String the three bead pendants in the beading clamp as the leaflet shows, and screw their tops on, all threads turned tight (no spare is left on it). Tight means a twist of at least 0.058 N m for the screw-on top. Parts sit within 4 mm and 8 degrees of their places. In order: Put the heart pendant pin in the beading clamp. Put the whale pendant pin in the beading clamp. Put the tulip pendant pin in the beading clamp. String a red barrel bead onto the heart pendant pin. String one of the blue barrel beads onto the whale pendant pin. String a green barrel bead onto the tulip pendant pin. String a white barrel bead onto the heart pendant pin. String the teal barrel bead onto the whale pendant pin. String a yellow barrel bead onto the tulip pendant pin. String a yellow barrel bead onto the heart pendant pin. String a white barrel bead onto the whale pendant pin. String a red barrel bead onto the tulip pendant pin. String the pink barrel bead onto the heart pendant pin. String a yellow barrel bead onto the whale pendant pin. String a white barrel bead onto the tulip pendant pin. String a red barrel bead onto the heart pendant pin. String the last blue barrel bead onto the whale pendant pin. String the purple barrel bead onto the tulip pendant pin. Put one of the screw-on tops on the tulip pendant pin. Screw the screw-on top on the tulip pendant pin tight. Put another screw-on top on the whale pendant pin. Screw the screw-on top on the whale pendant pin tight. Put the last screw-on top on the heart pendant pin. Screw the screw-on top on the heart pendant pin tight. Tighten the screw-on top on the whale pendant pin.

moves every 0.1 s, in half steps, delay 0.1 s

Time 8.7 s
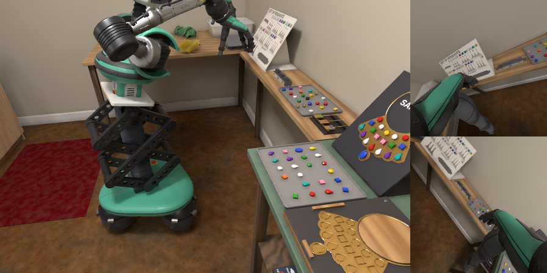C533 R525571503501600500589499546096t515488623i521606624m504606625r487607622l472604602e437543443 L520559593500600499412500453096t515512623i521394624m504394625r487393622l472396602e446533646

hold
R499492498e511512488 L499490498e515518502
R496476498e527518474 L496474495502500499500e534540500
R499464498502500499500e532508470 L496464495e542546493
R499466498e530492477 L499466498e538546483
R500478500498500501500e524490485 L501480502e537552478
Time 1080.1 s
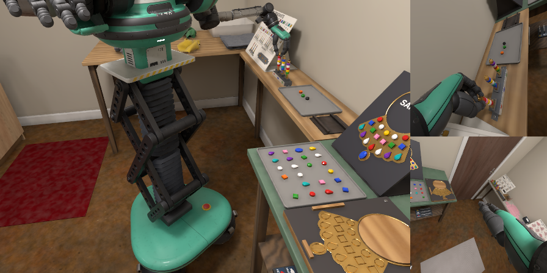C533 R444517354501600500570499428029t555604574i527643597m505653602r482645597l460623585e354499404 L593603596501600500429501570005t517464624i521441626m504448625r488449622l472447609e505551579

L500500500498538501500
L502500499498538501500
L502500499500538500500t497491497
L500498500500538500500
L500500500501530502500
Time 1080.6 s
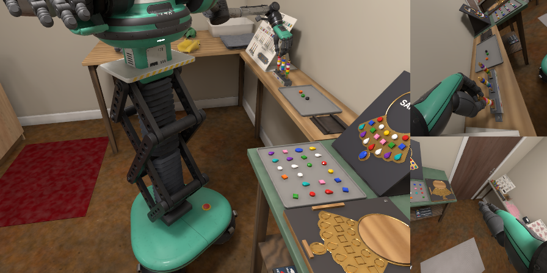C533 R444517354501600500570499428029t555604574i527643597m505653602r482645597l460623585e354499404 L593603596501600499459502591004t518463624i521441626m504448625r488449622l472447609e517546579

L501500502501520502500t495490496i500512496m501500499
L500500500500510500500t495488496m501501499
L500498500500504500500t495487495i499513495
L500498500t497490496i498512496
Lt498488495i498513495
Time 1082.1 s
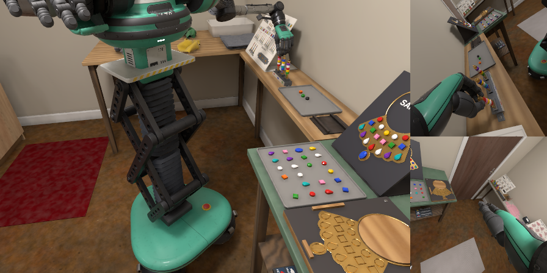C533 R444517354501600500570499428029t555604574i527643597m505653602r482645597l460623585e354499404 L594603596500600499471501596005t516464624i522441626m504447625r488449622l472447609e521545578

Li499498500m500499500r500498500l500498500
Lt500501500i499498500m500498500r500497500l500497500
Lt500502500i500498500m500497500r500496500l500496500
Lt500505500i500495500m500493500r500494500l500494500
Lt500509500i500494499m500488500r500490499l500488500
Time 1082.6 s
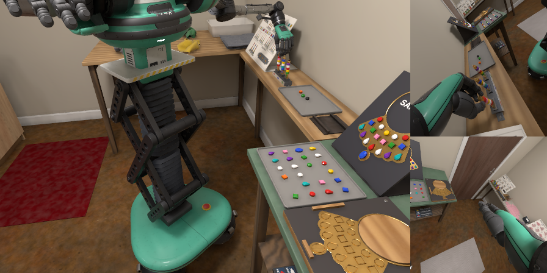C533 R444517354501600500570499428029t555604574i527643597m505653602r482645597l460623585e354499404 L593603596500600499471501596012t516467624i521437626m504443625r488445622l472443609e521545578

Lt500506500
Li500498500m500494501r500491500l500491500
hold
hold
hold
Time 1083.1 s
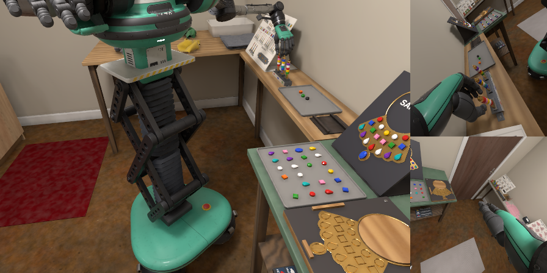C533 R444517354501600500570499428029t555604574i527643597m505653602r482645597l460623585e354499404 L593603596500600499471501596025t516473624i521433626m504434625r488433621l472431609e521545578

Ll501500500
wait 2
L501498502500488497500
L501498502500472497500e461510510
L499498498499454498500
L499498498500438500500
L497498500500432500500
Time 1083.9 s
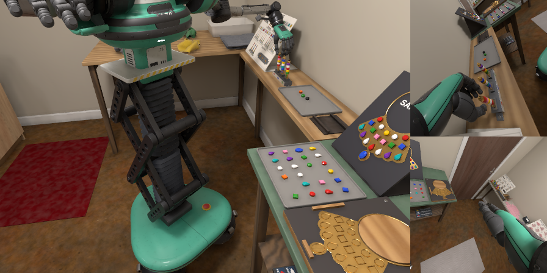C533 R444517354501600500570500428029t555604574i527643597m505653602r482645597l460623585e354500403 L594603596501600499448501585025t516473624i521433626m504434625r488433621l473431609e509549580

L499498498499432498500
L500500497499432498500
L502500499499434498500
L500500500500446500500
L500500500500464500500t499499501i500505500m500503500r500502500l500502500
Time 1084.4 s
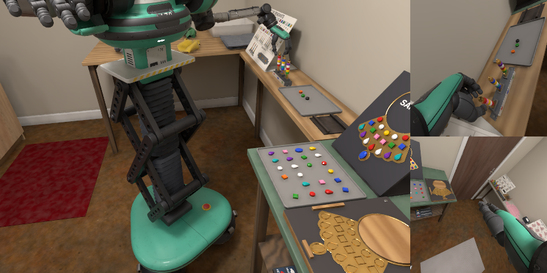C533 R444517354501600500570500428029t555604574i527643597m505653602r482645597l460623585e354500403 L593603596501600500408501538025t516473624i521433626m504434625r488433621l473431609e493554578

L500500500500482500500t499497501i500507500m500505500r500504500l500504500
Li500507500m500505500r500504500l500504500
Lt500495500i500507500m500505500r500504500l500504500
Lt500494500i500507500m500505500r500504500l500504500
Lt500494500i500507500m500505500r500505500l500504500
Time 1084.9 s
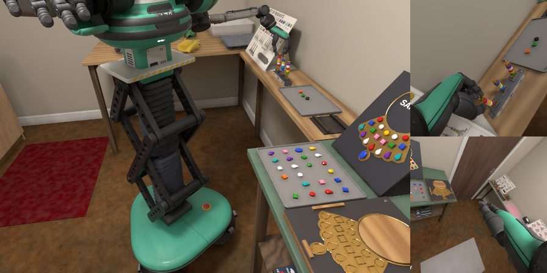C533 R444517354501600500570500428029t555604574i527643597m505653602r482645597l460623585e354500403 L594603596501600500404501527014t515469625i521441626m504440626r488438621l473436609e492555578

Lt500499500i500503499m500506500r500505500l500504500
Lm500506500r500505500l500504500
Lm500506500r500505500l500504500
Lt501490497i500507498m500500499r500508500l500508500
Lt502483495i499511497m500500498r500507500l500509500
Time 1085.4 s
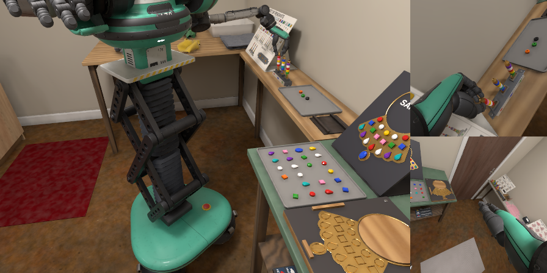C533 R444517354501600500570499428029t555604574i527643597m505653602r482645597l460623585e354500403 L593603596501600500404501527008t515469625i521443626m504448626r488445622l472442609e492555578

Lt502478493i499514496m500501498
Lt502481494
Li498516494
Lt503485495i498517493
hold
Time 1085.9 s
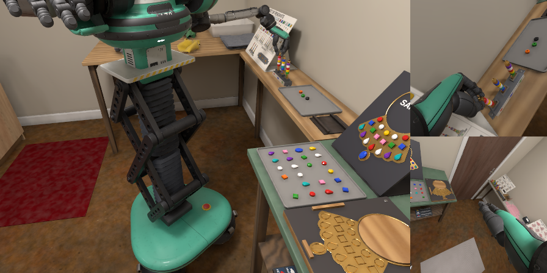C533 R444517354501600500570499428029t555604574i527643597m505653602r482645597l460623585e354500403 L594603596501600500404501527004t514464624i521442627m504448624r488451622l472450609e492555578

hold
L499498498498506501500
L499498498498514501500
L500500500498526501500
L500500500500536500500
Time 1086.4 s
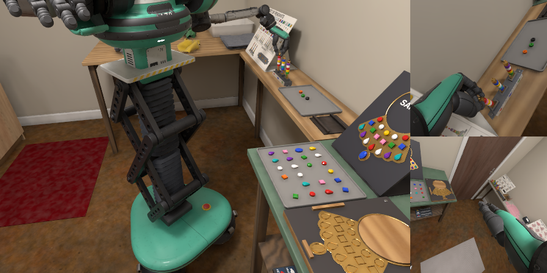C533 R444517354501600500570499428029t555604574i527643597m505653602r482645597l460623585e354500403 L593603596501600499406501534003t514464624i523443627m504449624r488451622l472450609e494554578

L500498500500538500500
L500498500500538500500
L501500502500540500500t503484494
L500500500500540500500
L500498500500538500500
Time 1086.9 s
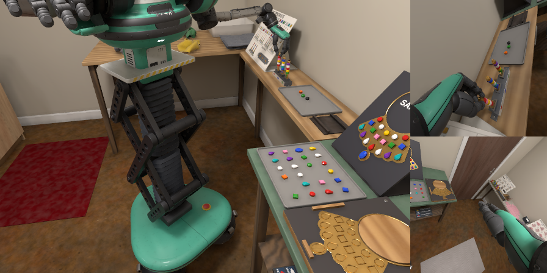C533 R444517354501600500570499428029t555604574i527643597m505653602r482645597l460623585e354500403 L593603596501600499424502565002t515463624i523443627m504449624r488451622l472450609e503552579

L500498500500538500500t502485495i497515494
L502500499500538500500
L502500499500538500500
L500498500501538502500t499486495
L500498500501538502500
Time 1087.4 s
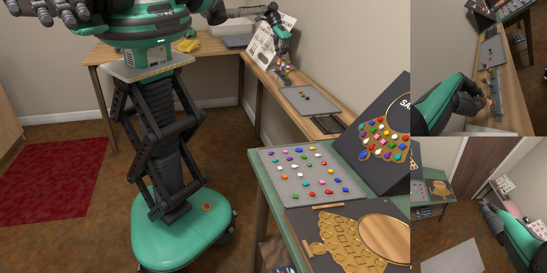C533 R444517354501600500570499428029t555604574i527643597m505653602r482645597l460623585e354500403 L593603596501600498452502588002t518463624i521442627m504450623r488451622l472450609e514547579

L502500499500530500500
L501498502500520500500t496487495i499518494
L500498500500512500500
hold
Lt495488496i497518493
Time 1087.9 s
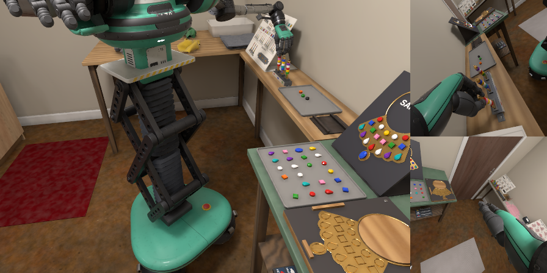C533 R444517354501600500570499428029t555604574i527643597m505653602r482645597l460623585e354500403 L593603596501600498471502596000t518462624i523442627m504451623r488451622l472450609e521545578

hold
Lt499488496i497514495r500501500l500501500
Lt500486495i497515495m501500500
Lt500485495
Lt499488496i496515495r500501500
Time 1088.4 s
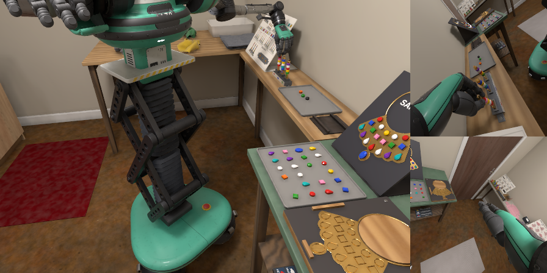C533 R444517354501600500570499428029t555604574i527643597m505653602r482645597l460623585e354500403 L594603596501600498471502596000t518460623i524442628m504449624r488452622l472451609e521545578

Lt498492497i496514495
hold
Lm500499500
Lt498490496
hold
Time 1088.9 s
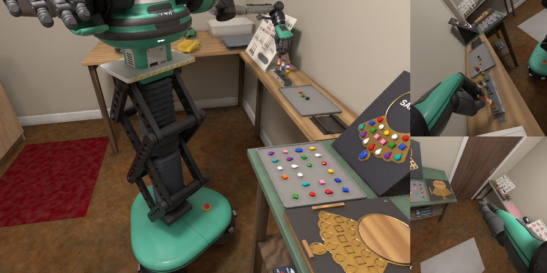C533 R444517354501600500570500428029t555604574i527643597m505653602r482645597l460623585e354500403 L594603596501600498471502596001t518461624i523441628m504449624r488453622l472451609e521545578

hold
L500500506503500500500t499495498i499508497
L497500508t500499500i500501500m500501500
L498500507502500499500t500501500i500499500m500499500r500499500l500499500
Lt500502500i499499500m500498500r500498500l500498500
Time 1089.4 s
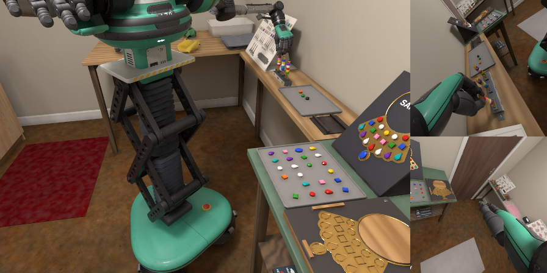C533 R444517354501600500570500428029t555604574i527643597m505653602r482645597l460623585e354500403 L593603597501600499471501596002t518461624i523439628m504449624r488453622l472451609e521544579

Lt500503500i499499499m500497500r500497500l500497500
Lt500503500i499499499m500496500r500496500l500496500
Lt499508500i499493498m500490500r500490500l499491500
Lt498510500i499492497m500485501r500486500l500484500
Lt498508501i499495498m500486502
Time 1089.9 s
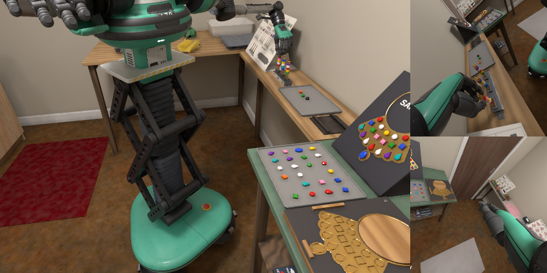C533 R444517354501600500570499428029t555604574i527643597m505653602r482645597l460623585e354500403 L593603597501600499471501596014t518467624i522434627m504442623r488445621l472444609e520544579

Lt498504501i499500500m500494502r500491500
Li499503500r500494500l500496500
hold
hold
Li500501500
